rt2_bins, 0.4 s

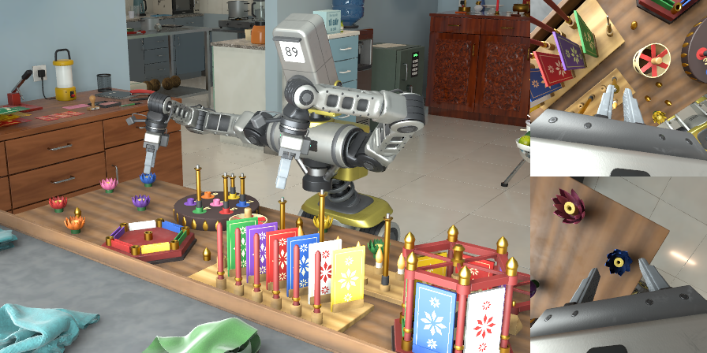R 327 -452 66, 14 -15 -98, -73 -68 0, 70. L 501 267 202, 15 -15 -98, -73 -68 0, 17. Base. Camera 1665 1307 680, -70 -66 -29, -68 73 -1

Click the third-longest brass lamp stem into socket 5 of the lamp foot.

0 128 128 128 128 128 128 93 129 133 123 128 128 128 215 128 128 128
